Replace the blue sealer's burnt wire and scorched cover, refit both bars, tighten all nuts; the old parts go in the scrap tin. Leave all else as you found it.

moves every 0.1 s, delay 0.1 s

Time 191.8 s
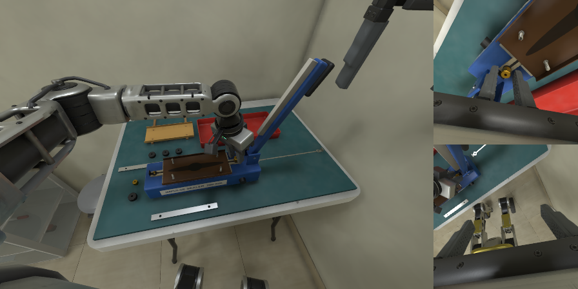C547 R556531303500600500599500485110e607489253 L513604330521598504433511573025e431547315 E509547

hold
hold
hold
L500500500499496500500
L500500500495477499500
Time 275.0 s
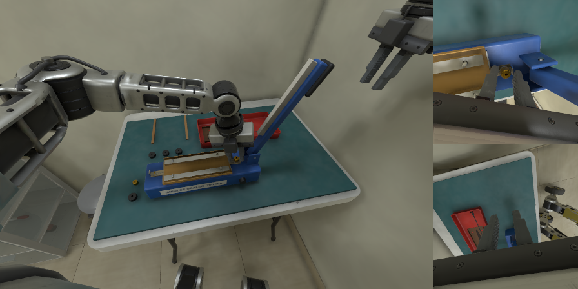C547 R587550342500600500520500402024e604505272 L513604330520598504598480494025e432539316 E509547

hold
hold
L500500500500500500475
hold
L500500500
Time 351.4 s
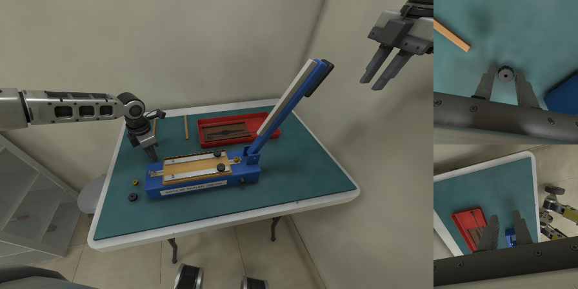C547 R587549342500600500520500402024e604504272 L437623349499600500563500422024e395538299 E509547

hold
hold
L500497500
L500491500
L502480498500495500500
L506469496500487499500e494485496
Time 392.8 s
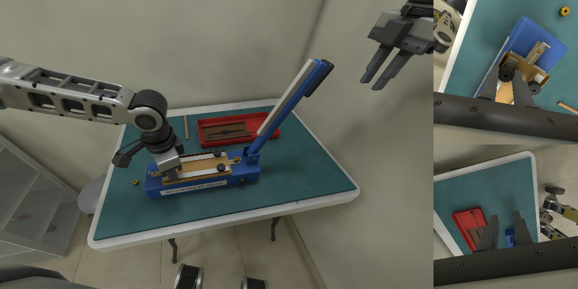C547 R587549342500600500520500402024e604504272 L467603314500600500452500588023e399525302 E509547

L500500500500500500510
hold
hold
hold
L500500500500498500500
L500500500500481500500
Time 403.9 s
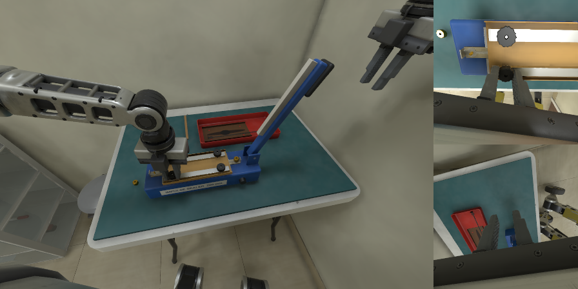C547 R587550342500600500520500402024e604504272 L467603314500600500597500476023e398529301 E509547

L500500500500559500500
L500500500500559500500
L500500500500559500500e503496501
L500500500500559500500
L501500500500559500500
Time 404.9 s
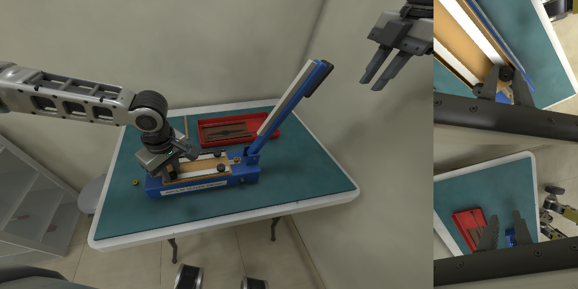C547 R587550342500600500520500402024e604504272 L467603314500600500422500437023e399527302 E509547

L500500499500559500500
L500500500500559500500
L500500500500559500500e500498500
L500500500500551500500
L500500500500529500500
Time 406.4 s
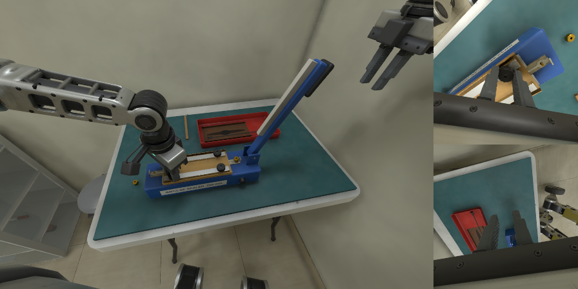C547 R587549342500600500520500402024e604504272 L467603314500600500423500564024e399526302 E509547

hold
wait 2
L500499500
L500492500
L499486500500497500500e497490497
L493485501500485500500
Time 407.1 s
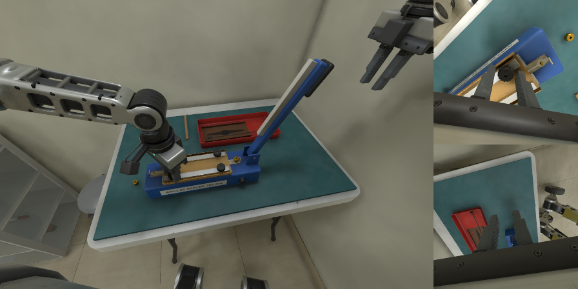C547 R587549342500600500520500402024e604504272 L467601314500600500423500564034e399524301 E509547

L486488502500470500500
L480494502500458500500
L476499503500450500500
L474501503500446500500e481502481
L473501503500445500500e482501480
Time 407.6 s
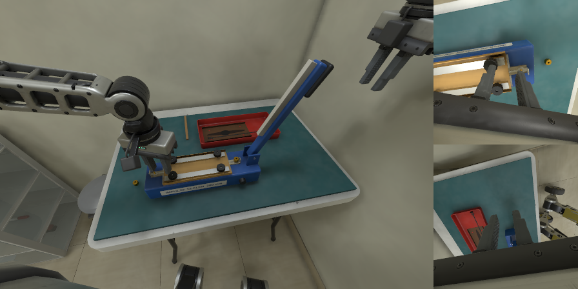C547 R587550342500600500520500402024e604505272 L457597315500600500400500499034e389524292 E509547

L474500503500446500500e483504480
L474501504500446500500e485506481
L474506504500446500500e487507482
L475512503499446500500e489508484
L477519503499446500500e490509486
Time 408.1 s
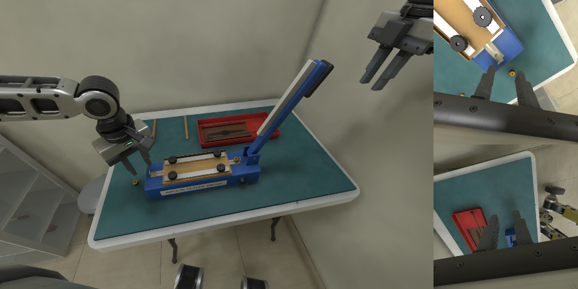C547 R587550342500600500520500402024e604504272 L443599317500600500449500414034e381527282 E509547

L478525504500446501500e493509490
L481529504500451501500e497509495
L486530504500457500500
L490525503500468500500
L493518502500478500500
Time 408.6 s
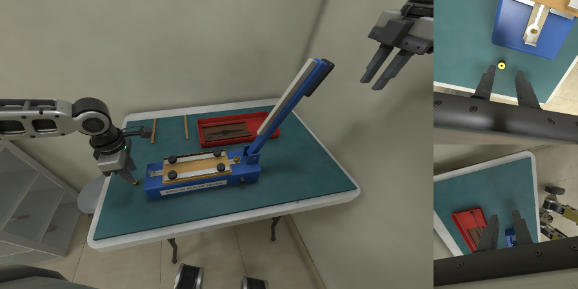C547 R587549342500600500519500402024e604504272 L433613319500600499536500407034e379532279 E509547

L497510501500488500500
L499504501501495500500
hold
L500501500500500500500
hold
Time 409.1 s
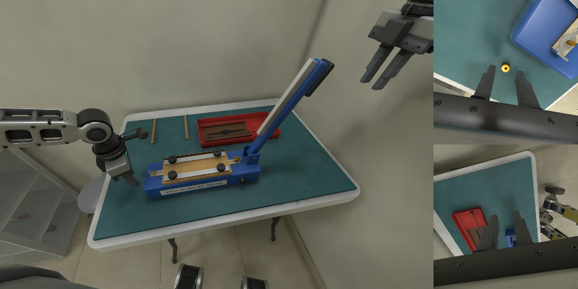C547 R587549342500600500520500402024e604504272 L431617319500600500550500414034e379533279 E509547

L500500500
L500500500500500500491
L500505500
L500510500
L500511500
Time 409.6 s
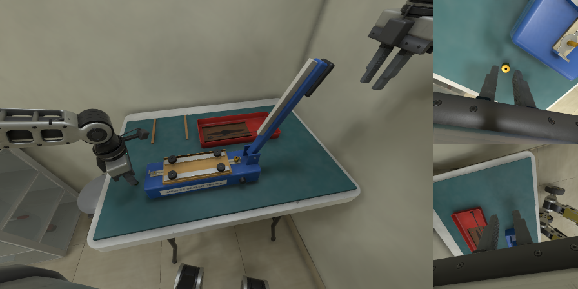C547 R587549342500600500520500402024e604504272 L431618319500600500550500414025e379533280 E509547

L500509500
L500506500
L500502500
hold
hold
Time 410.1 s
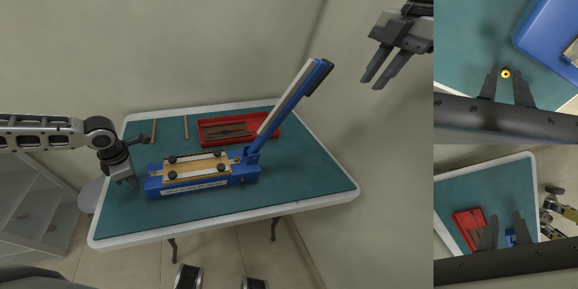C547 R587549342500600500520500402024e604504272 L431622319500600500550500414025e380534281 E509547

L500499500500500500475
hold
hold
hold
L500497500
L500492500
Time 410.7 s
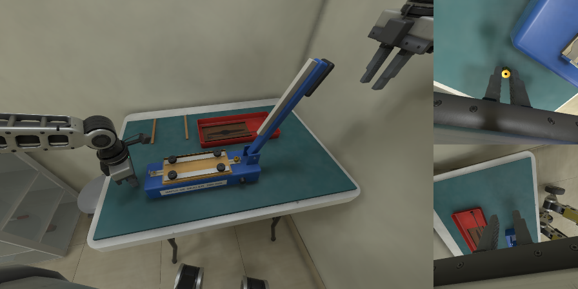C547 R587549342500600500520500402024e604504272 L431621319500600500550500414014e380534281 E509547

L501482500500497500500
L502470500500491500500
L503465499500478500500e496491492
L506469498500462500500e499491497
L510475498499452500500e500493501
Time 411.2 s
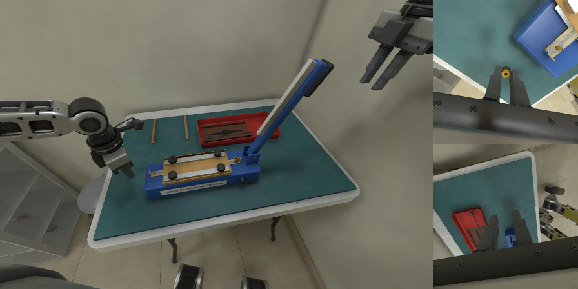C547 R587550342500600500520500402024e604504272 L433607319500600501576500435014e378531277 E509547

L512481498499449500500e503495505
L514484499500449500500e504495507
L516486499500449500500e505495509
L517487500500448500500e508494512
L518489500500448500500e507494512
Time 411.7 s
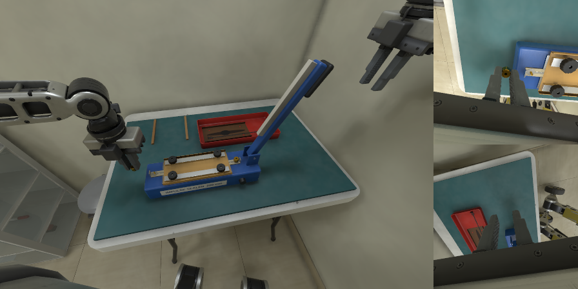C547 R587550342500600500519500402024e604504272 L441598318500600500597500525014e381528282 E509547

L517491499500448500500e510495513
L517493499500448499500e508495511
L516496500500452499500e510497512
L514499500500457500500e510497512
L511501500500465500500
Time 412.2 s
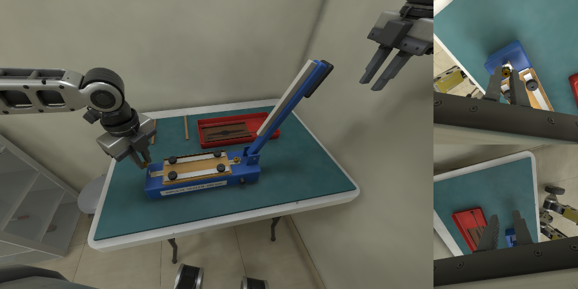C547 R587550342500600500520500402024e604504272 L450595318500600500540500592014e385526288 E509547

L508502500500475500500
L504502500500484500500
L502501500500492500500
L501500500500497499500
hold
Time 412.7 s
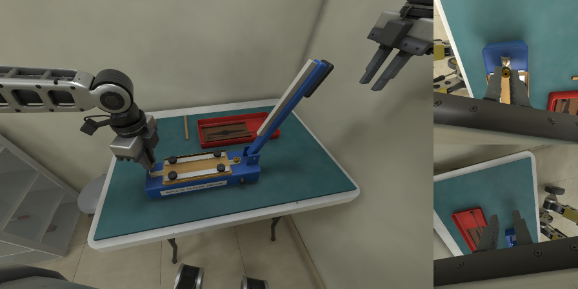C547 R587550342500600500519500402024e604504272 L452595318500600500513500599014e387526290 E509547

L500500500500500500500
hold
hold
L500509500
L500518500
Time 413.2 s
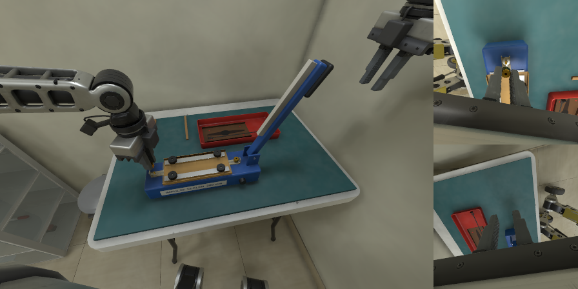C547 R587550342500600500520500402024e604504272 L452597318500600500513500599014e387526291 E509547

L500521500
L500517500500504500500
L500510500500523500500e503500503
L500503500501544500500e500497500
L500501500500554500500
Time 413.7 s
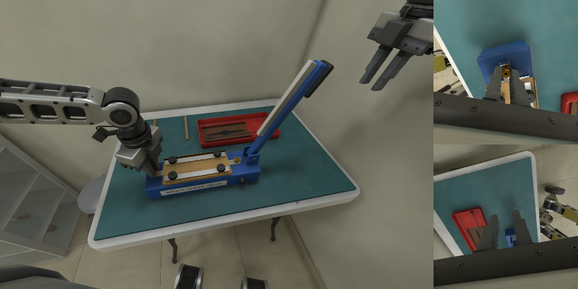C547 R587550342500600500519500402024e604504272 L452604318500600500545500589014e388528292 E509547

L500501500500557500500
L500501500500557500500e501498501
L500501500500557500500
L500501500500557500500
L500501500500556500500
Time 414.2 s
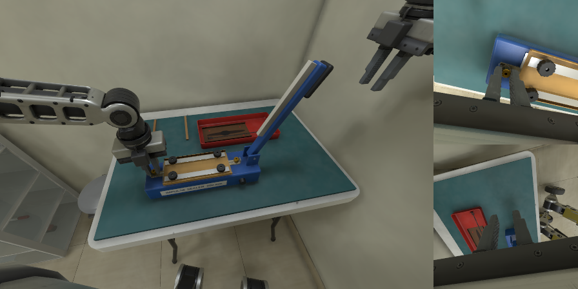C547 R587550342500600500520500402024e604505272 L452604318500600500600500504014e388528292 E509547

L500501500500556500500e502497501
L500501500500556500500
L500501500500557500500
L500501500500557500500
L501501500500556500500e501497501
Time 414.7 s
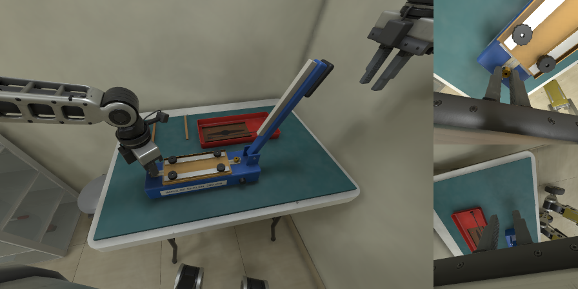C547 R587550342500600500519500402024e604504272 L452604318500600500553500415014e388527292 E509547

L501501500500556500500
L501501500500557500500
L501501500500557500500
L500500500500556500500e500497500
L500500500500556500500
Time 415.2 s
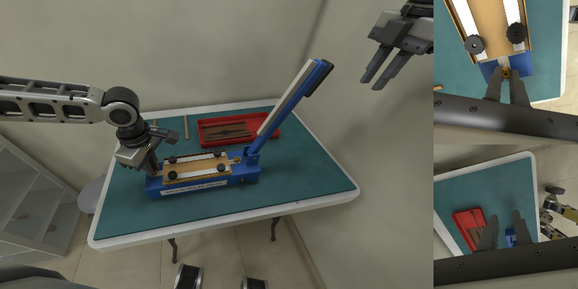C547 R587549342500600500520500402024e604504272 L452604318500600500452500412014e389526292 E509547

L500500500500556500500
L500500500500557500500e500498500
L500500500500557500500
L500500500500556501500
L500500500499556501500e502498502
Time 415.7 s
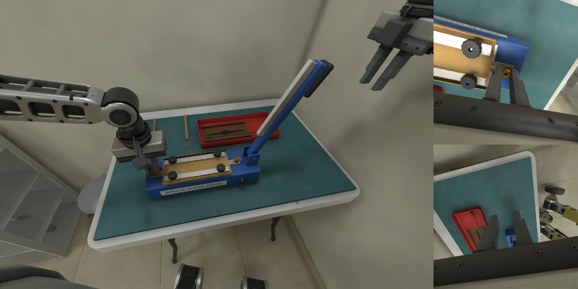C547 R587550342500600500520500402024e604504272 L452604318500600500400500499014e389526292 E509547

L500500500499556501500
L500500500500556500500
L500500500500552500500e500497500
L500500500500533500500
hold
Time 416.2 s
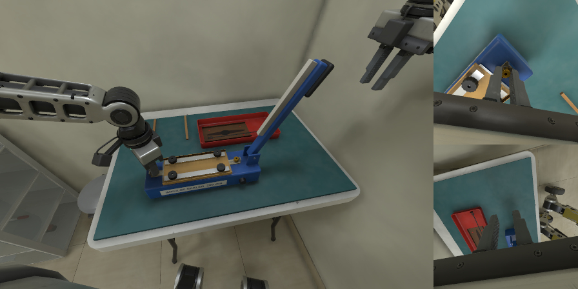C547 R587549342500600500520500402024e604504272 L452604318499600500438499578014e389524293 E509547

L500500500500502500500
hold
hold
L500500500500500500511
hold
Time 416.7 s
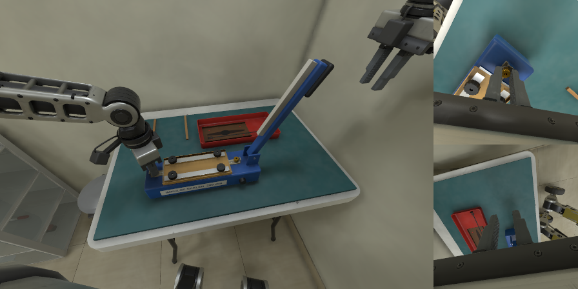C547 R587550342500600500520500402024e604504272 L452604318499600500439499580019e389524293 E509547

hold
hold
L500500500500496500500
L500500500500476500500
L500500500500455500500
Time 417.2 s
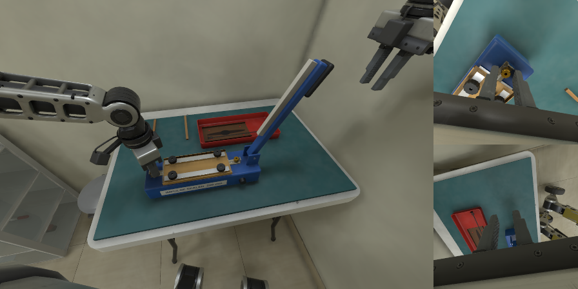C547 R587550342500600500520500402024e604504272 L452604318499600500428499570025e389525293 E509547

L500500500500445500500e500500500
L500500500501443500500
L500500500501443501500
L500500499500443500500e500500500
L500500500500443500500
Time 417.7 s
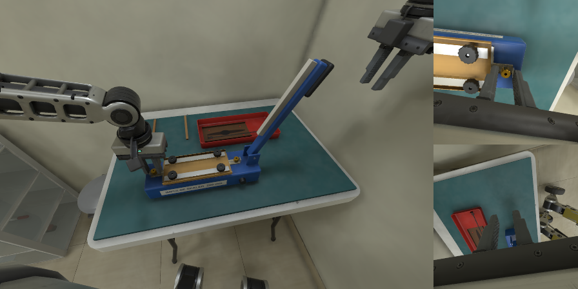C547 R587549342500600500519500402024e604504272 L452604318499600500404499472025e389525293 E509547

L500500500501443500500
L500500500501443500500e500500500
L500500500501443500500
L500500500500443500500
L500500500500443500500
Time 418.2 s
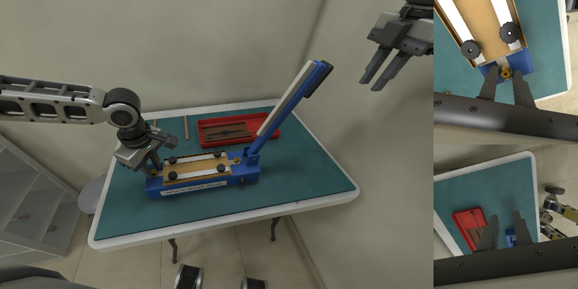C547 R587550342500600500520500402024e604504272 L452604318499600500479500402025e389527292 E509547

L500500500500443500500e502499501
L500500500501443500500
L500500501501443501500
L500500500500443500500
L500500500500443500500e500500500
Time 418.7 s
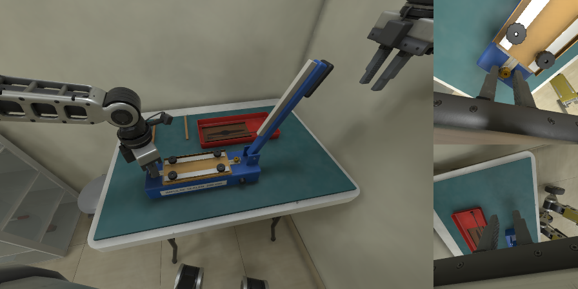C547 R587550342500600500519500402024e604504272 L452604318499600500576501435025e389527292 E509547

L500500500501443500500
L500500500501443500500
L500500500500443500500e500500500
L500500500500443500500
L500500500501447500500
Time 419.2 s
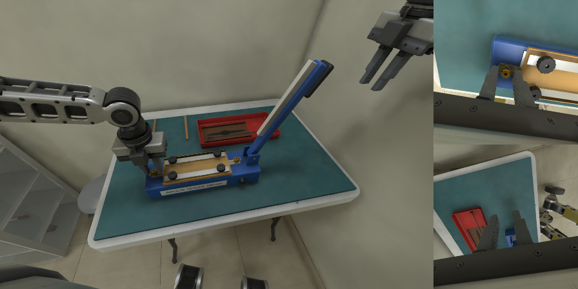C547 R587550342500600500520500402024e604504272 L452604318499600500594501535025e389527292 E509547

L500500499501467500500
L500500500500488500500
hold
hold
L500500500500501500475
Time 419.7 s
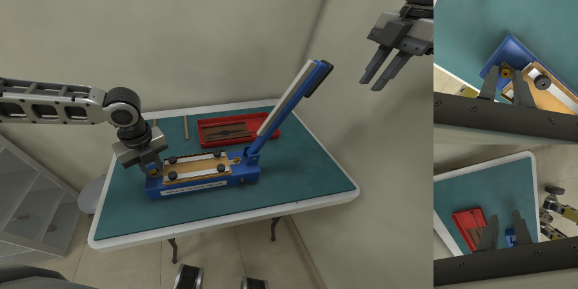C547 R587550342500600500520500402024e604504272 L452604318499600500579501561025e388528292 E509547

hold
hold
hold
L500500500500504500500
L500500500500524500500e500497500
